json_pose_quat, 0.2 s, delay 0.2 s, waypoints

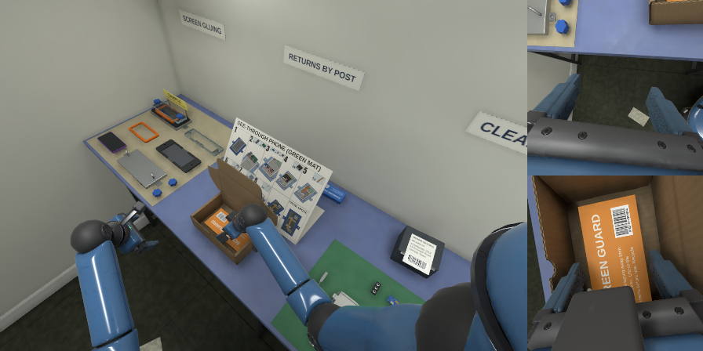R 574 -31 36, 42 28 -86, 55 -83 -1, 94. L 581 235 129, 50 -18 -85, -80 -47 -37, 94. Base. Camera 106 -21 829, 64 -18 -75, -27 -96 0
{"right": {"position": [0.574, -0.031, 0.036], "rotation": [0.078, -0.924, -0.277, -0.252], "gripper": 0.094}, "left": {"position": [0.581, 0.235, 0.129], "rotation": [0.058, -0.813, 0.513, -0.268], "gripper": 0.094}, "base": [0.000, 0.000, 0.000]}

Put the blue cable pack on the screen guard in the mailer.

{"right": {"position": [0.568, -0.018, 0.096], "rotation": [0.077, -0.924, -0.276, -0.254]}, "left": {"position": [0.580, 0.235, 0.130]}}
